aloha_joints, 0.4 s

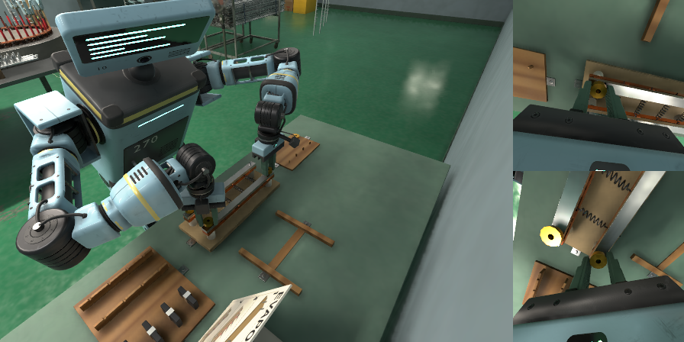R joints 111 32 -76 111 85 -101 -57, 463 -116 81, 0 0 -100, 72 70 0, 29. L joints 133 40 -102 114 97 -82 71, 465 164 81, 0 0 -100, -1 -100 0, 27. Torso joints 354. Base. Camera 881 -410 674, -48 59 -65, 79 62 -2
[2.314, 0.705, -1.781, 1.981, 1.685, -1.438, 1.248, 0.25, 1.937, 0.562, -1.328, 1.936, 1.487, -1.760, -0.992, 0.26, 0.354, 0.000, 0.000, 0.000]

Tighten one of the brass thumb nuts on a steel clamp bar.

[2.267, 0.715, -1.740, 1.985, 1.660, -1.463, 0.312, 0.22, 1.907, 0.552, -1.311, 1.932, 1.464, -1.774, -0.114, 0.21, 0.357, 0.000, 0.000, 0.000]
